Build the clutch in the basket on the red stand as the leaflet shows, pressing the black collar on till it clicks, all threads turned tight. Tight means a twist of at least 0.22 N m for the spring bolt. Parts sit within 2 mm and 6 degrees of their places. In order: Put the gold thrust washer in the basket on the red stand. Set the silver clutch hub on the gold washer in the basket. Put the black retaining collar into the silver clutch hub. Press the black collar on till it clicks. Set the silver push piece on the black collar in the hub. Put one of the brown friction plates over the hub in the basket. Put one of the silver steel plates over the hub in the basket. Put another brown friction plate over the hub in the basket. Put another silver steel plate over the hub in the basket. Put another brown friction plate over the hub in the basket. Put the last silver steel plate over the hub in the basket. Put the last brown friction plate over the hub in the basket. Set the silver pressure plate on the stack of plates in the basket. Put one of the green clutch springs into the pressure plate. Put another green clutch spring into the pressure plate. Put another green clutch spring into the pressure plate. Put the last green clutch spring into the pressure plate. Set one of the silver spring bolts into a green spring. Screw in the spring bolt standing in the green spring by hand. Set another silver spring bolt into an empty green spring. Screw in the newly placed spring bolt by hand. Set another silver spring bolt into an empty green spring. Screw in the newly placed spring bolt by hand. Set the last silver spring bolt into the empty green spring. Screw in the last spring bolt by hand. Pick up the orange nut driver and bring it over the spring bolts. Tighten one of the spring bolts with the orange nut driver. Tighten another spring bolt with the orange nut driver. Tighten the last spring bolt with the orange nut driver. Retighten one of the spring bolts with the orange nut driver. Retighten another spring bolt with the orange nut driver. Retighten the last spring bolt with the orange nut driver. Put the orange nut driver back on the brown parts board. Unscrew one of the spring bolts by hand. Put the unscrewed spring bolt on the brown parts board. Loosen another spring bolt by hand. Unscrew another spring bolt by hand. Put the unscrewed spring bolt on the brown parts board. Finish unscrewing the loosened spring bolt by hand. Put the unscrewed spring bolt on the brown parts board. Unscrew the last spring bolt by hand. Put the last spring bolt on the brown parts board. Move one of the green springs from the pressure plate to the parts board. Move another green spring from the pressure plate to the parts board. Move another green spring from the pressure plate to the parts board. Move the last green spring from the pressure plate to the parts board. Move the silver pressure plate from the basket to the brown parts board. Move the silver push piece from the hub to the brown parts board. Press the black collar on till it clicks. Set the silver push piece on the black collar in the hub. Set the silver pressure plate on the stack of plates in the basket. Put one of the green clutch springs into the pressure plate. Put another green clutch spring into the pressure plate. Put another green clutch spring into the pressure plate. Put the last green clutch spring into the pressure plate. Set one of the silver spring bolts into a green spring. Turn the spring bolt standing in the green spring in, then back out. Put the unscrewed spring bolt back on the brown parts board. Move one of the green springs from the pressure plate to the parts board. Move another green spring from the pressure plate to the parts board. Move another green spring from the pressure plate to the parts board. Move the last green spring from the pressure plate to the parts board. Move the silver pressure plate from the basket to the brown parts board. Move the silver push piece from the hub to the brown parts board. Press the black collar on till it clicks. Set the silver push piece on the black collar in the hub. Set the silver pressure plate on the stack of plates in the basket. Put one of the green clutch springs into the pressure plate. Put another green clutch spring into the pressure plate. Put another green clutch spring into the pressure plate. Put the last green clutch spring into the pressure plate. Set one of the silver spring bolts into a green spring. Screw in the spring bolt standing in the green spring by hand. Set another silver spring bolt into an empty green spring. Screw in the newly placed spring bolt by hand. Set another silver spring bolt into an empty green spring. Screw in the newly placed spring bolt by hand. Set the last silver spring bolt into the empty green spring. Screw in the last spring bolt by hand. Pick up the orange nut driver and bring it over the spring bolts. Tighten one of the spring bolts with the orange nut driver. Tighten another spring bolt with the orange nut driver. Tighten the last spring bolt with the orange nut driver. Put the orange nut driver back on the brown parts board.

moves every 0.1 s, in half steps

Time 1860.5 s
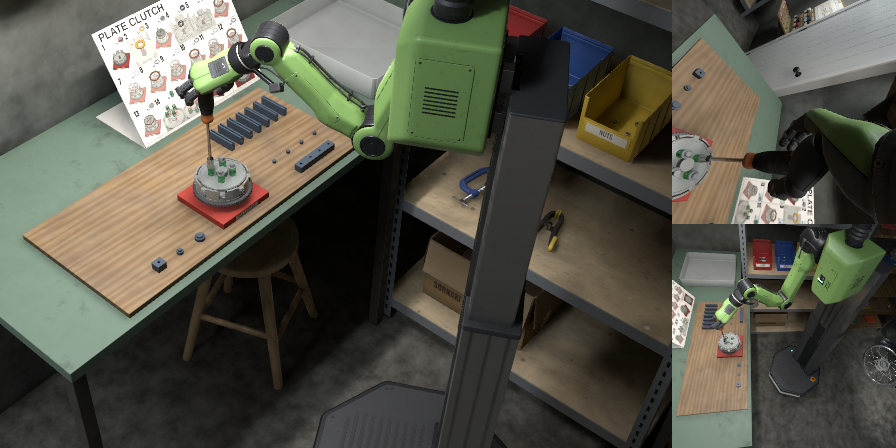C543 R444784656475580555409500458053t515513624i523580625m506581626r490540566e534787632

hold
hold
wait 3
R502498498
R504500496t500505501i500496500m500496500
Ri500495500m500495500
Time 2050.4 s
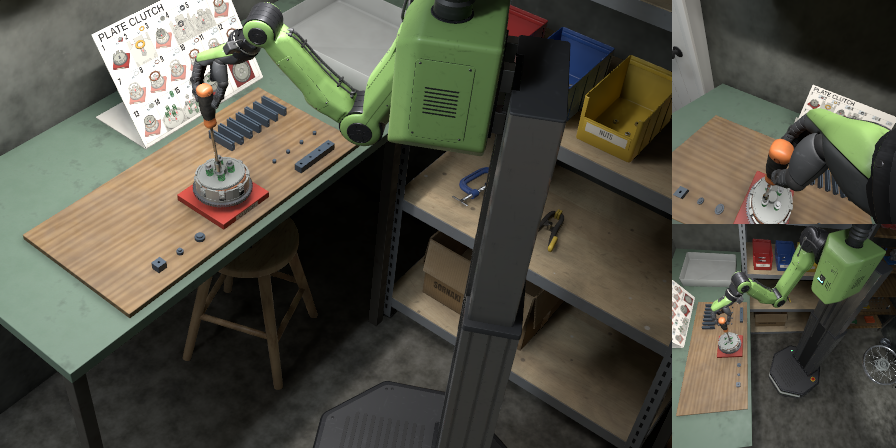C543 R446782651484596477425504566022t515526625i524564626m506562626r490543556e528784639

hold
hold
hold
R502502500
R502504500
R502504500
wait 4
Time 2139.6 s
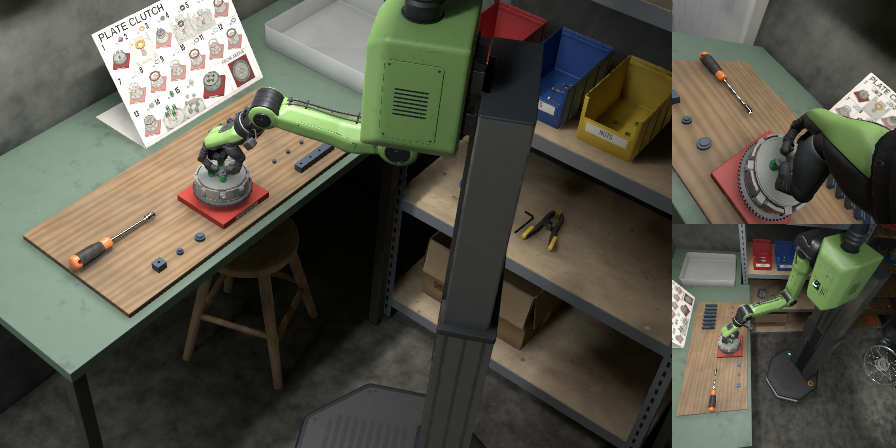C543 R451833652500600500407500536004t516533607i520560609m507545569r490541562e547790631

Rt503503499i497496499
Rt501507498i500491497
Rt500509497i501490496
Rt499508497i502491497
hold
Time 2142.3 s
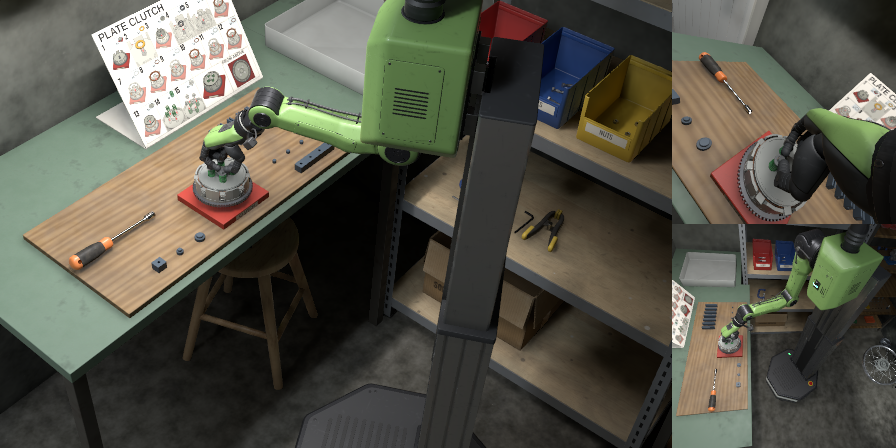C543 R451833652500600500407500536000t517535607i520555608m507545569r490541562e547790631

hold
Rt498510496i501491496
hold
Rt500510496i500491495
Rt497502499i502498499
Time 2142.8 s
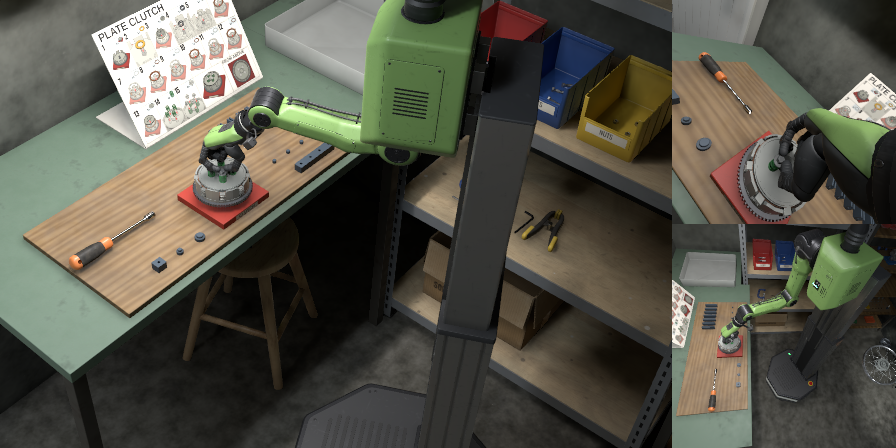C543 R451833652500600500407500536000t512536607i524553609m507545569r490541562e547790631

Rt496499499i503501499
Rt496498500i502504500
Rt498497500i501504500
Rt503497500i497504500
Rt508497500i493504500
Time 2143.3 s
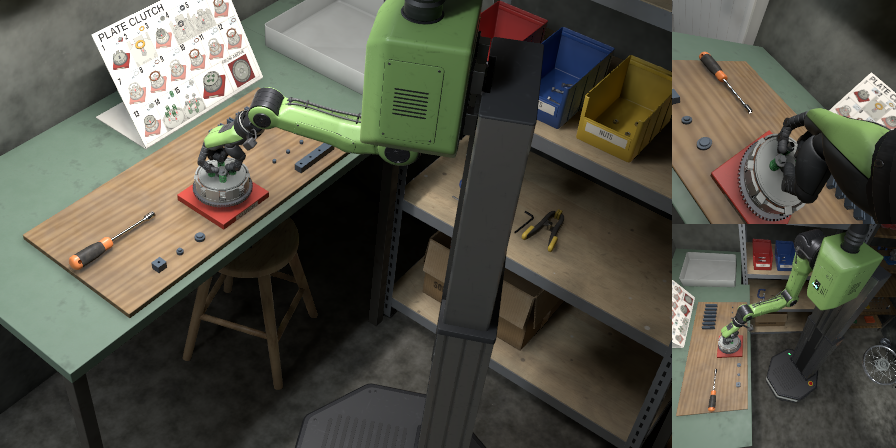C543 R451833652500600500407500536001t509534607i526557608m507545569r490541562e547790631

Rt510498500i492503500
Rt507500500i495500500
Rt503503499i498495499
Rt501507497i501491497
Rt500509497i501490497
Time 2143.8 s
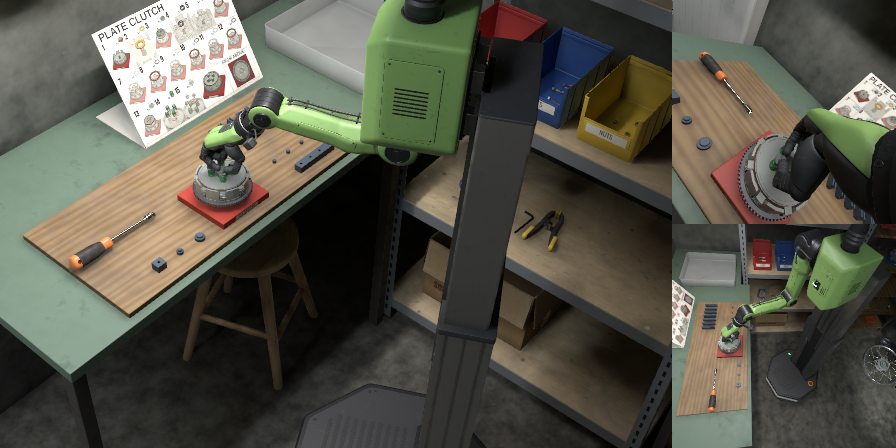C543 R451833652500600500407500536001t518534606i519556608m507545569r490541562e547790631

Rt498508497
hold
Rt498509496i502492496
hold
Rt499509496
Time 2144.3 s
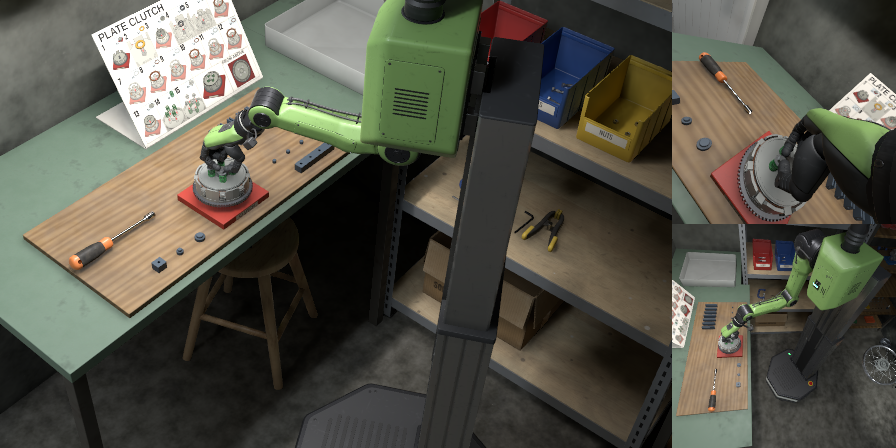C543 R451833652500600500407500536000t516535607i520555609m507545569r490541562e547790631

Rt499510496i502491495
Rt499510496i502491496
hold
Rt501509497i497491496
Rt501506498i498495497
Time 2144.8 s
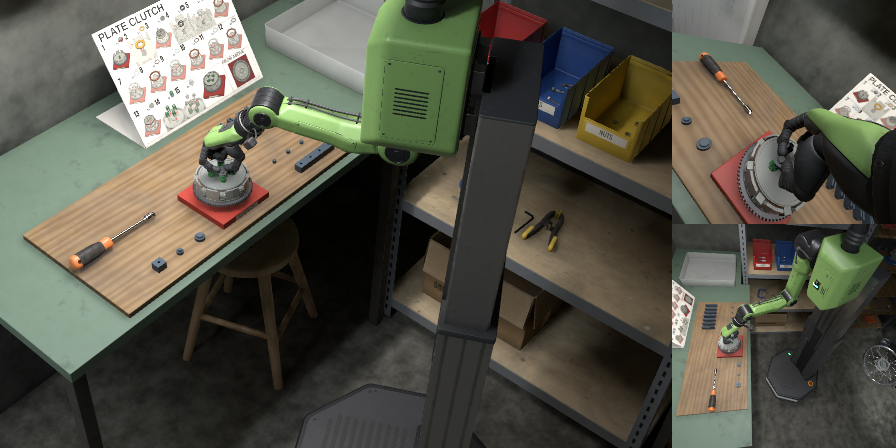C543 R451832652500600500407500536000t512536607i525553609m507545569r490541562e547790631

Rt498501499i501499498
Rt496498499i503503499
hold
Rt501497500i499505501
Rt506497500i495504500
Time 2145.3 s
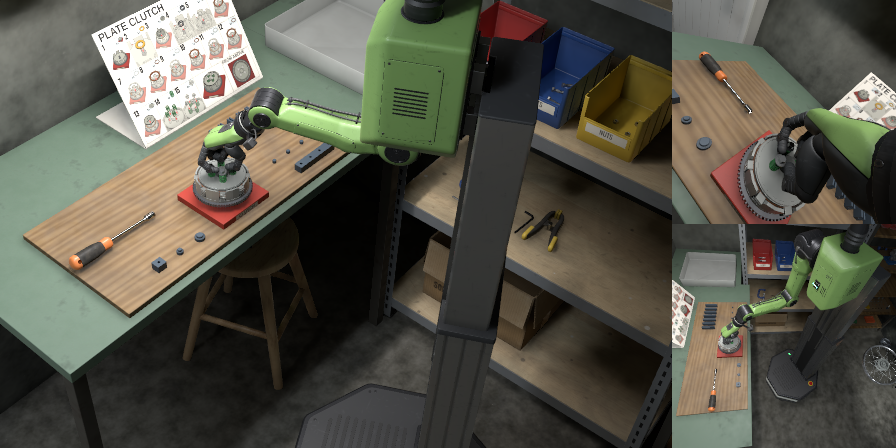C543 R451833652500600500407500536001t508535606i527556608m507545569r490541562e547790631

Rt509497500i493503500
Rt499500500i501500500
Rt501500500i500502500m500499503r500500501
Rt503499500i497503499m499499505r500499504
hold
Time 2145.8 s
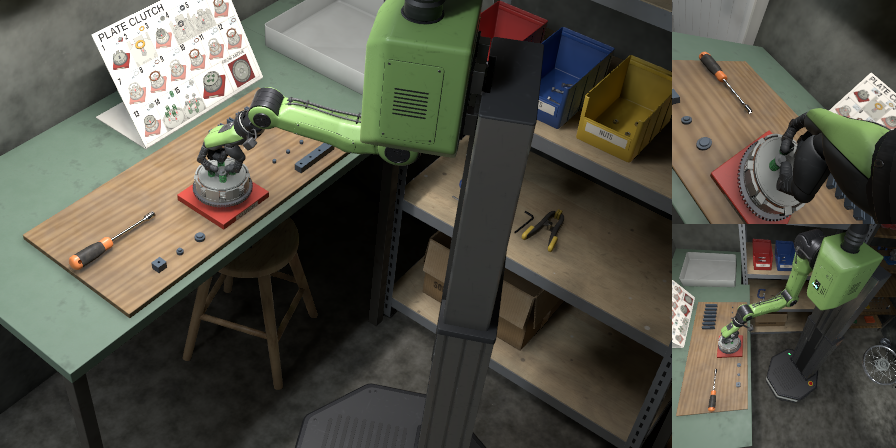C543 R451833652500600500407500536004t515533606i522560608m507544572r490541563e547790631

Rt503501500i497500500
Ri498499500m500500501
hold
hold
Ri500499500
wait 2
R500498500
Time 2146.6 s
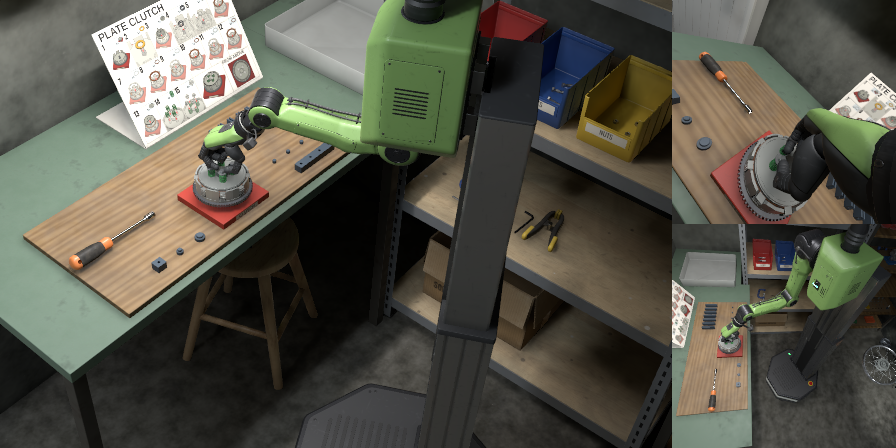C543 R451833652500600500407500536003t518534606i518560608m506544574r490540566e547790631

hold
hold
hold
Rt500504500i501495500
hold
Rt500499500i501495500
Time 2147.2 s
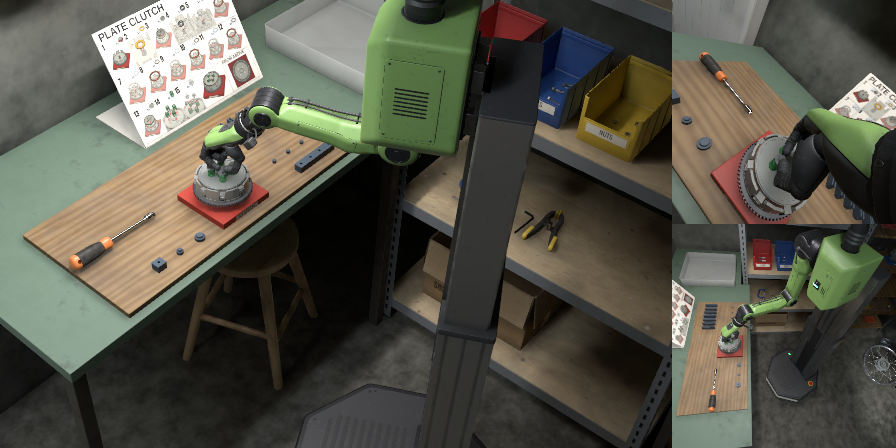C543 R452833652500600500407500536000t518535607i519557608m506544574r490540566e547790631

Ri500497500
Rt500501498i500498498
Rt500504498i500497498m500500497r500500498
Rr500500497
Rt501505498i501496498m500500497
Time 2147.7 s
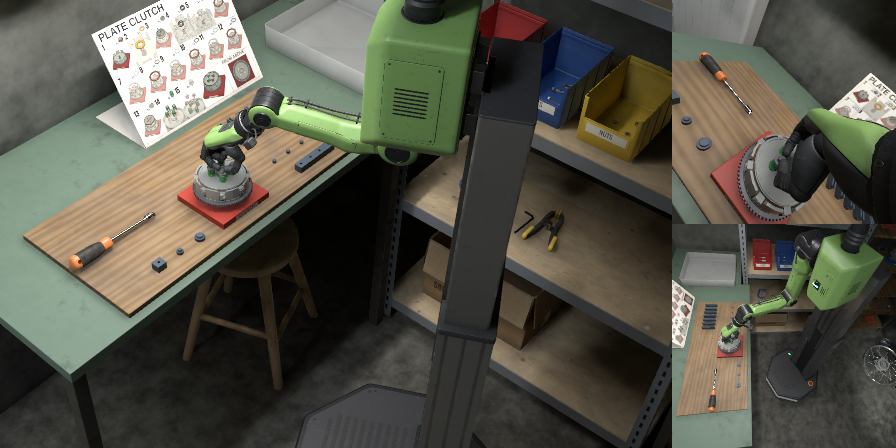C543 R451833652500600500407500536000t517534606i519556608m506544572r490540564e547790632

Rt501506497i501495497m500500497r500500497
Ri501494497m500500497r500500497
Rt500507497m500500497
Rm500500497r500501497
Rm500500497
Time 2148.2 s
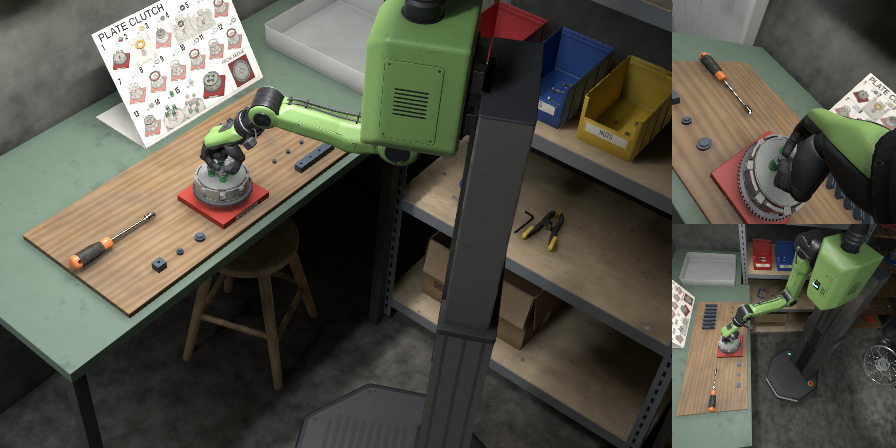C543 R451833652500600500407500536000t517535606i519556608m506544567r490541559e547790631

hold
Rm500500497r500501497
hold
hold
Rm500501499r500501499
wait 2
Rt501504498i501498498m500499502r500499501
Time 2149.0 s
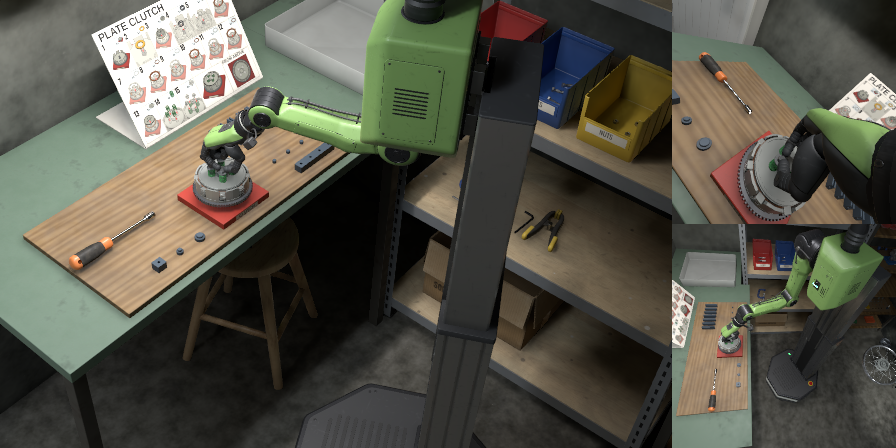C543 R451833652500600500407500536000t517535606i519556608m506545563r490543556e547790631

Rt500498500i500504500m500499503r500499502
Ri500505500m500499503r500499503
Rt500497500m500500503
Rt501498500i499502500r500500502
Rm500500502r500500502
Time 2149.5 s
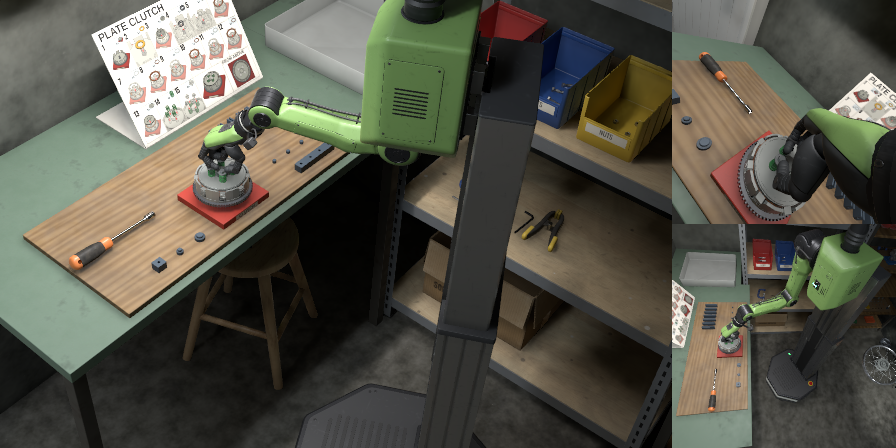C543 R451833652500600500407500536005t518532606i518560608m506544568r490542559e547790631

Rt501501500i500499500
Rt501503499i501496499m500500501
Rt500507498i501491498m500500501r500499501
Rt500509497i501489497
Rt498508498m500500501
Rr500500501
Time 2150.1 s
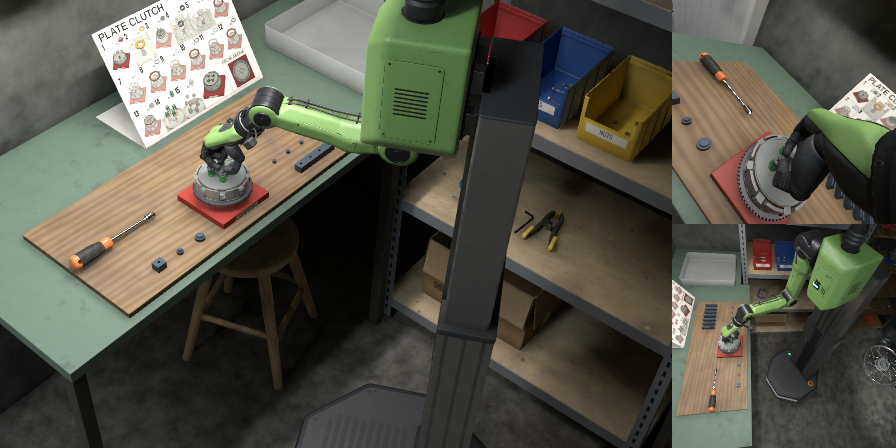C543 R451832652500600500407500536000t518535607i519556608m506543569r490541561e547790632

Ri502492496
Rt498509496
Rm500500501
Rt498510496i502491496
hold
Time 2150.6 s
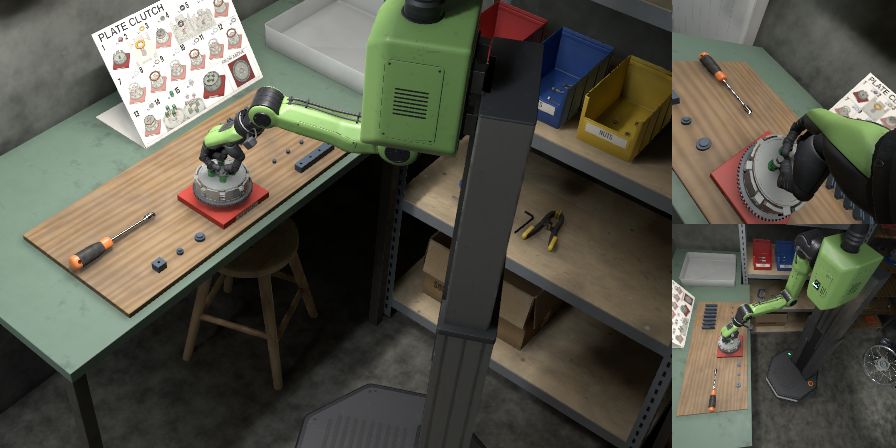C543 R451832652500600500407500536000t513536607i522555609m506543570r490541562e547790632

hold
Rt502509496
Rt498500499i502500499
Rt496498499i504502499
Rt496497500i504503500
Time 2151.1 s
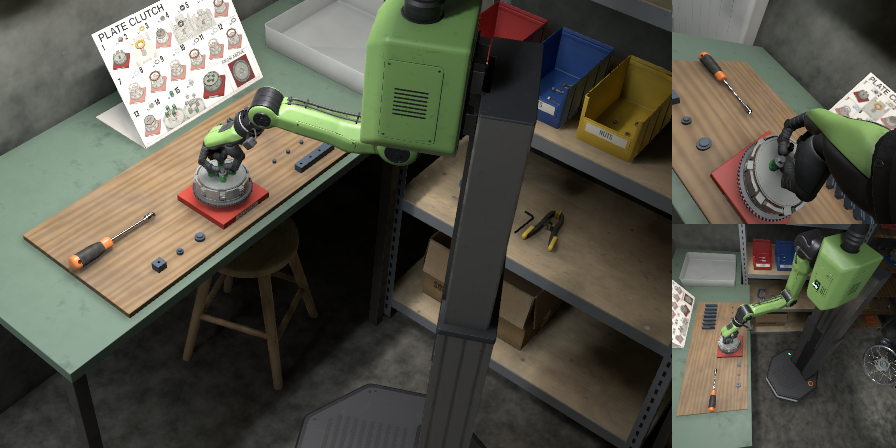C543 R451833652500600500407500536000t509537606i526555608m506543570r490541562e547790631

Rt500496500i501504500
Rt505497500i496504500
Rt509497500i492504500
Rt509498500i492503500
Rt506501499i496499499
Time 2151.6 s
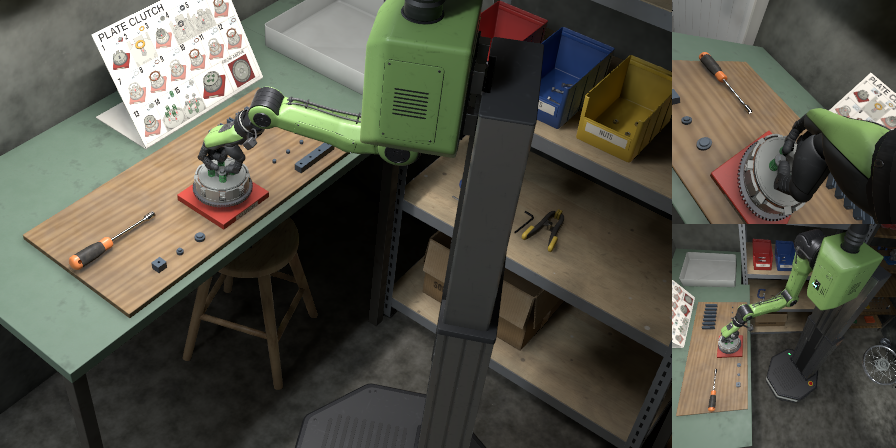C543 R451833652500600500407500536004t517533606i519560608m506543570r490541562e547790631

Rt502505498i499493498
Rt500509497i501489497
Rt498508498i501490497
hold
hold
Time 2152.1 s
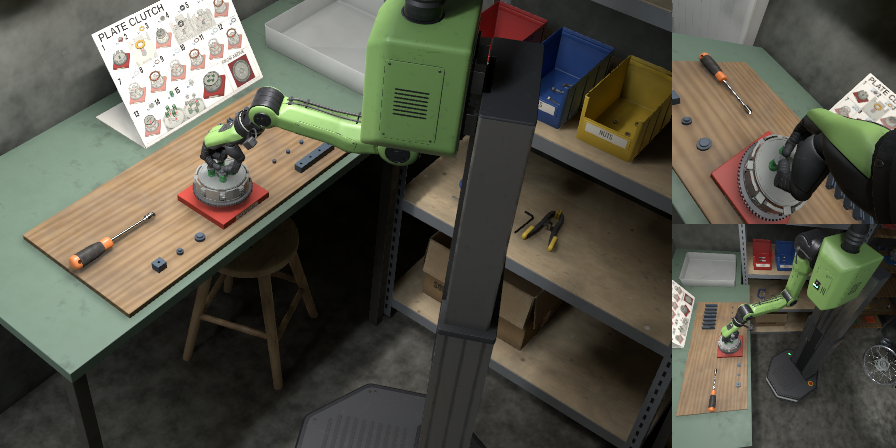C543 R451832652500600500407500536000t517535607i519555608m506543570r490541562e547790631

Rt499508496i502492496
Rt498509496
hold
Rt498510496i502492496
hold
